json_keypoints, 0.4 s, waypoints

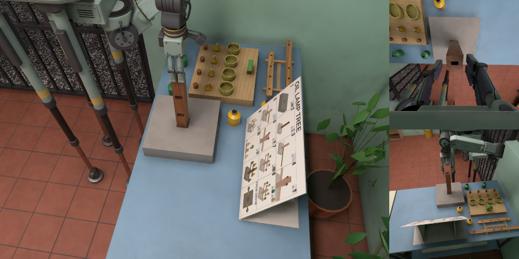R 489 -218 336, -1 0 -100, 2 -100 0, 52. Base. Camera 681 -918 1033, -12 57 -82, 99 16 -4
{"arm": {"points": [490.4, -217.5, 455.9, 488.7, -181.8, 335.8, 490.2, -253.4, 335.9]}, "base": [0.0, 0.0, 0.000]}

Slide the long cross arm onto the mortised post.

{"arm": {"points": [553.0, -176.6, 461.3, 545.5, -146.0, 341.2, 558.8, -208.2, 341.4]}, "base": [0.2, 0.2, 0.001]}
